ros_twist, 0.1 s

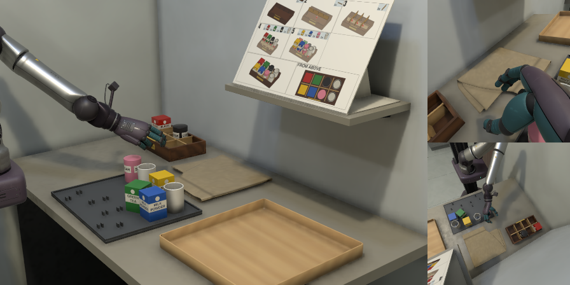R 582 -5 120, 69 27 -67, 37 -93 0, 63, tips 15 8 125, 24 85 126, 6 86 125, -10 40 66, -21 39 60. Base. Camera -342 -1607 717, 56 77 -32, 81 -59 -2

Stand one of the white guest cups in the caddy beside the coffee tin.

twist: {linear: {x: -0.168, y: -0.126, z: -0.003}, angular: {x: 0.00, y: 0.00, z: -0.74}}
gripper: {position: 0.063}
thumb: {thumb_x: 0.000, thumb_y: 0.000, thumb_z: 0.000}
index: {index_x: 0.000, index_y: 0.000, index_z: 0.000}
middle: {middle_x: 0.000, middle_y: 0.000, middle_z: 0.000}
ring: {ring_x: 0.000, ring_y: 0.000, ring_z: 0.000}
little: {little_x: 0.000, little_y: 0.000, little_z: 0.000}
cmd_vel: {linear: {x: 0.000, y: 0.000}, angular: {z: 0.00}}
